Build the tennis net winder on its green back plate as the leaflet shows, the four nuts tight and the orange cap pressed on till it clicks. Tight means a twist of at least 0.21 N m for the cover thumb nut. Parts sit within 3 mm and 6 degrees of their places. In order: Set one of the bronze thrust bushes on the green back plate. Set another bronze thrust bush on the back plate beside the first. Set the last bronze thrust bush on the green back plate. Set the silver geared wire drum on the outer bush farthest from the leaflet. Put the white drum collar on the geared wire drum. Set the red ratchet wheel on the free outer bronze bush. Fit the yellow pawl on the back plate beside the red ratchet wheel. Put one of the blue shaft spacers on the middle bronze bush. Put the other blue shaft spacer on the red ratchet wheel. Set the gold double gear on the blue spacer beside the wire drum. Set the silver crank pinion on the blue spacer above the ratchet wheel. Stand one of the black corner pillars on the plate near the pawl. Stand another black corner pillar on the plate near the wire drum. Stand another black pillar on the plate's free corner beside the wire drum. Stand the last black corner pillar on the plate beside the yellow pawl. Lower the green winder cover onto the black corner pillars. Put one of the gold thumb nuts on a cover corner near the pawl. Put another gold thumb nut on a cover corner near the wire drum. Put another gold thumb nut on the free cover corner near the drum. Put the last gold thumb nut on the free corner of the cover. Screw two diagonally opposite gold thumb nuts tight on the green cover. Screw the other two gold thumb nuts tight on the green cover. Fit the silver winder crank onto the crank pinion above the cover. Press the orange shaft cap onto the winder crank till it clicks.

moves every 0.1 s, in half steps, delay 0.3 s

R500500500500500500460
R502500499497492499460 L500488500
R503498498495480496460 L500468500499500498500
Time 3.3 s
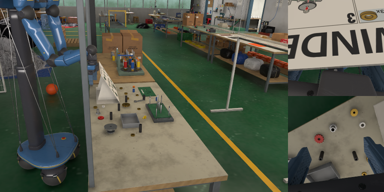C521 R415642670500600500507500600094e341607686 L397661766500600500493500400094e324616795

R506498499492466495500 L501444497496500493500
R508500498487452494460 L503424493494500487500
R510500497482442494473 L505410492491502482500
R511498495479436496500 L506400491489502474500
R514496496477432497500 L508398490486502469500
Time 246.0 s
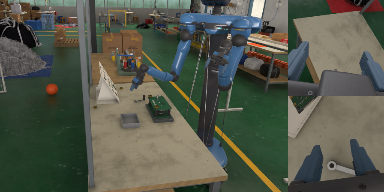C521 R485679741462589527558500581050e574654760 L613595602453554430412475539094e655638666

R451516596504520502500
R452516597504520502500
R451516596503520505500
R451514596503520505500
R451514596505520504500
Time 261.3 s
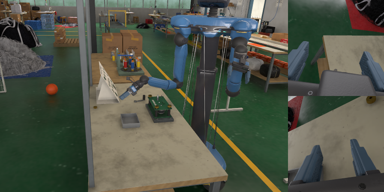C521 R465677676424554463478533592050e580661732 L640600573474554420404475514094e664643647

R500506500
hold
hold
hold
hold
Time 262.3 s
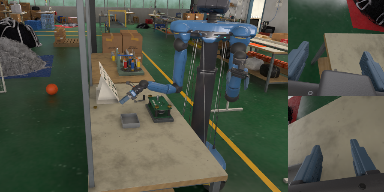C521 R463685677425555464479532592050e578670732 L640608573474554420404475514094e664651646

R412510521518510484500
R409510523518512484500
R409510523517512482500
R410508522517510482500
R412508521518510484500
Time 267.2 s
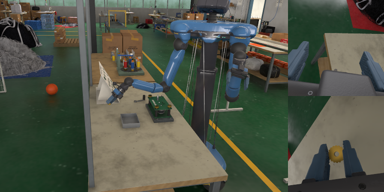C521 R441689682432570479529552580026e552665722 L640608573474554420404475514094e664651646

R560490487467512504500
R555490487472510503500
R546492491475508501500
R534494494479504501500
R523496495487502501500
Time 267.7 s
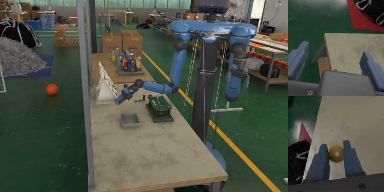C521 R458686678426559468535575556026e571669728 L640608573474554420404475514094e664651646

R511498495493502500500
hold
hold
hold
hold
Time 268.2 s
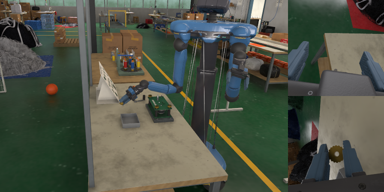C521 R465685676425554463537582544026e580670732 L640608573474554420404475514094e664651646

R501494502e501494502 L501492502e500494500
R501482502e501484502 L501482502e500484500
R501472502e500472500 L500472500e501472502
R500462500e500462500 L500464500e500464500
R500454500e500460500 L501454502e500456496
R500448500e499460498 L501448502e498452492
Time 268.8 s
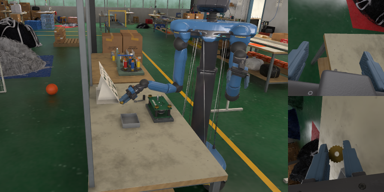C521 R465682677425554463537582544026e580668732 L640605573474554420404475514094e664649646

R500450500e500460500 L500452500e499454494
R500456500e500460500 L500458500e499458498
R500460500e500460500 L500460500e500460500
R500462500e501460502 L500462500e501462502
R501460502e501460502 L500462500e501462502
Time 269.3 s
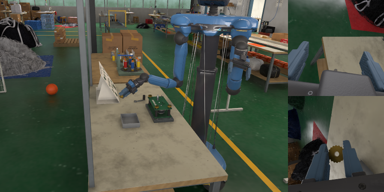C521 R465669677425554463537582544026e579657732 L640592573474554420404475514094e664637645

R501458502e501460502 L501458502e500460500
R500458500e500460500 L501458502e499458498
R500462500e500460500 L500462500e501462502
R500462500e501460502 L500462500e501462502
R500462500e501460502 L500460500e501460502
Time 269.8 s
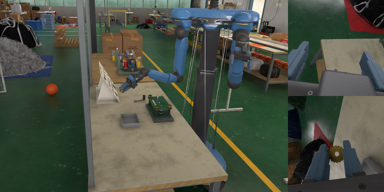C521 R465658677425554463537582544026e579646732 L640581573474554420404475514094e664626644

R500460500e501460502 L502460499e500460500
R501458502e501460502 L502460499e500460500
R501458502e501460502 L501460502e500460500
R500458500e500460500 L501458502e500460500
R500462500e500460500 L500462500e500462504
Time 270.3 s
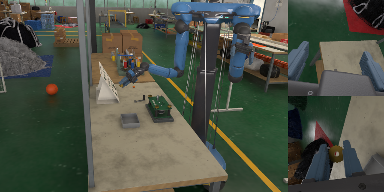C521 R465648677425554463537582544026e579635732 L640570573474554420404475514094e664615645

R500472500e504460502 L500472500e505468511
R500484500e504474502 L500484500e503482510
hold
hold
L500498500
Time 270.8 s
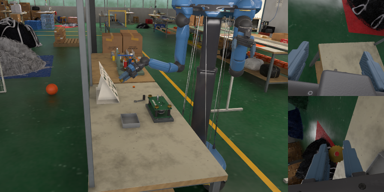C521 R465638677425554463537582544026e580624732 L640561573474554420404475514094e664604646

hold
hold
B500500498
B500500490
B500500477
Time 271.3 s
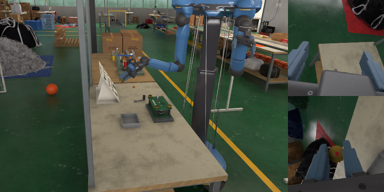C521 R465638676425554463537582544026e580623732 L640561573474554420404475514094e664604646

B500500463
B500500451
B500500441
B500500433
B500500430
